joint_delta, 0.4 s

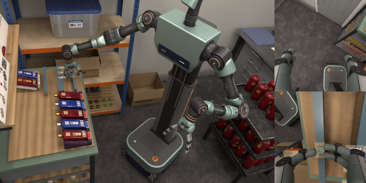R joints 21 43 41 41 -82 -1, 398 -614 47, -12 7 -99, 85 -50 -14, 17, tips 0 -17 129, 12 17 130, -12 17 130. L joints -10 41 137 32 -92 119, 421 310 252, 43 0 -90, 0 -100 0, 126, tips 0 75 145, 12 -74 147, -12 -74 147. Torso joints 825. Base. Camera 1190 547 1331, -58 -41 -71, -67 73 13

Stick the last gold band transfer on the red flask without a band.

R490502514506507506498t500501500i500499500m500499500 L500500500500500500500 B500500500
